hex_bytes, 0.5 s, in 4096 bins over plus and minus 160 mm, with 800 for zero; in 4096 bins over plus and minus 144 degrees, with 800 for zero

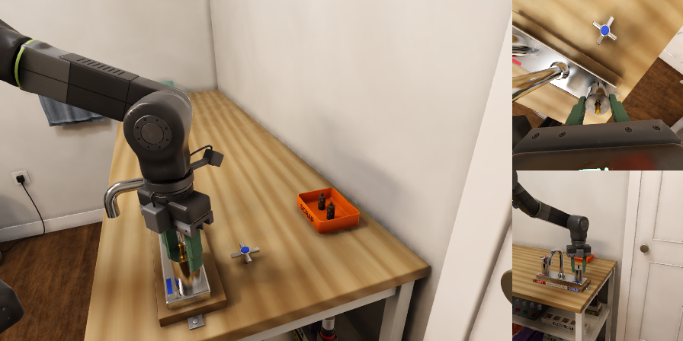R -134 350 413, 0 100 0, 82 0 -57, 42. Camera 1262, -2 44 90, 100 5 0

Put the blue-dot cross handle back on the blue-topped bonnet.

8067FF7408027FF8007B3
